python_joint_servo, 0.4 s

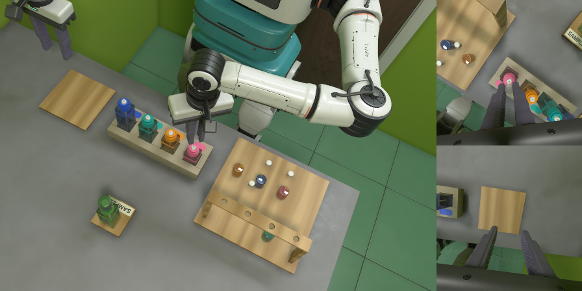R joints 91 64 -80 106 -86 101 -140, 433 -324 188, 0 0 -100, 6 -100 0, 47. L joints 93 26 -89 100 -87 92 -58, 436 75 151, 0 0 -100, 74 -67 0, 15. Torso joints 379. Base. Camera 869 256 1008, -46 -13 -88, -49 86 13
right.servo_j([1.589, 1.114, -1.390, 1.858, -1.506, 1.758, -2.451])
right.gripper.move(0.047)
left.servo_j([1.619, 0.452, -1.547, 1.751, -1.520, 1.610, -1.006])
left.gripper.move(0.015)
torso.move(0.379)
base.move(0.000, 0.000, 0.000)

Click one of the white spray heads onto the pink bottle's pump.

left.servo_j([1.606, 0.451, -1.555, 1.754, -1.534, 1.598, -1.003])
left.gripper.move(0.000)
